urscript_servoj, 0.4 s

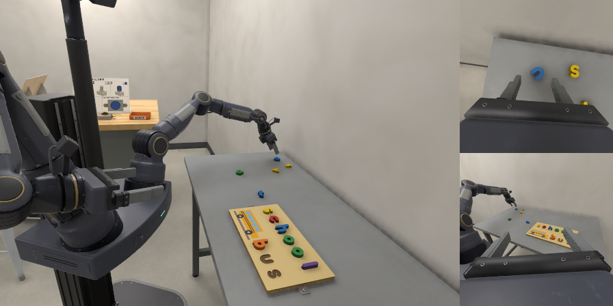R joints 25 -16 -22 131 56 86 50, 295 -224 294, 51 84 -18, 86 -52 4, 110. L joints 68 50 47 53 126 -47 5, 517 714 67, 42 28 -87, 55 -84 0, 62. Torso joints 505. Base. Camera 581 -654 558, -21 91 -36, 97 24 5
servoj([0.4345, -0.2813, -0.3889, 2.2784, 0.9712, 1.4931, 0.8718]) # right
rq_move(0) # right
servoj([1.1812, 0.8719, 0.8150, 0.9336, 2.2013, -0.8267, 0.0873]) # left
rq_move(112) # left
set_torso([0.505])
set_base([0.000, 0.000, 0.0000])

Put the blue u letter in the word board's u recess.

servoj([1.1570, 0.9125, 0.8087, 0.8814, 2.1940, -0.8326, 0.0724]) # left
set_base([0.000, 0.000, -0.0002])
